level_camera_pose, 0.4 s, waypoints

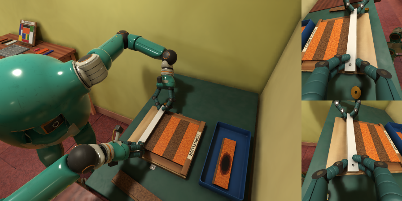R -77 554 355, 51 65 57, 85 -24 -47, 14, tips 0 -17 145, 12 9 144, -12 19 147. L 29 555 553, -17 70 -69, -87 22 44, 15, tips 0 16 144, 12 -11 144, -12 -20 147. Base. Camera 585, -3 68 74, 100 5 0
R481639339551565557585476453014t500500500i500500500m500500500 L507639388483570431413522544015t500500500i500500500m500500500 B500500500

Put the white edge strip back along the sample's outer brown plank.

R481640339551565556585475453000t500507498i500501500m500488497 L507641388483570431413522544000t500493497m500512496
